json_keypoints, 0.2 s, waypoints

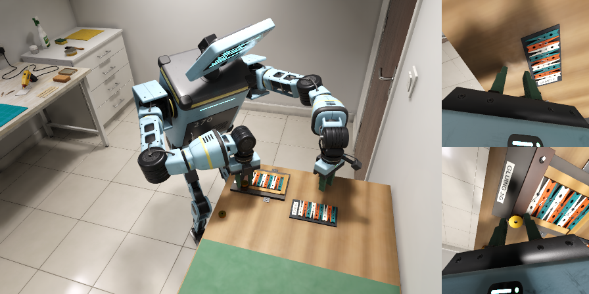R 477 -70 43, 0 0 -100, 24 97 0, 36. L 673 148 75, 0 0 -100, 17 -98 1, 34. Base. Camera 1226 -538 913, -70 36 -62, 50 87 -6
{"right": {"points": [477.9, -70.2, 162.6, 470.6, -97.5, 42.7, 484.0, -43.2, 42.6]}, "left": {"points": [672.4, 148.3, 194.7, 677.5, 121.2, 74.8, 668.2, 174.1, 74.5]}, "base": [0.0, 0.0, 0.000]}

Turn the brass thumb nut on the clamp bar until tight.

{"right": {"points": [477.5, -69.9, 162.2, 494.9, -91.2, 42.1, 458.5, -48.7, 42.4]}, "left": {"points": [672.3, 148.0, 194.9, 677.4, 121.0, 75.0, 668.0, 173.8, 74.7]}}
